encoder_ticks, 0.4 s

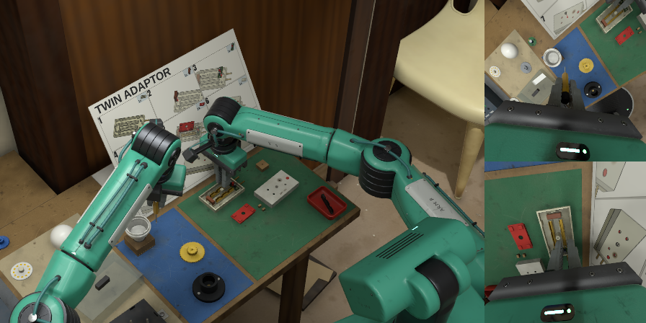R joints 88 1 -92 43 -90 87 -69, 764 -5 37, 0 0 -100, 93 36 0, 10. L joints 89 40 -70 98 82 -102 24, 636 204 207, 21 -2 -98, -52 -85 -9, 13. Torso joints 529. Camera -382 518 1493, 60 -30 -74, -43 -90 2
3045,2060,1002,2535,1020,3035,1259,10,3062,2503,1256,3166,2983,884,2320,13,529

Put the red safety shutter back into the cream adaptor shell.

3056,2139,1003,2721,1020,3042,1365,43,3062,2503,1256,3166,2983,884,2320,0,529
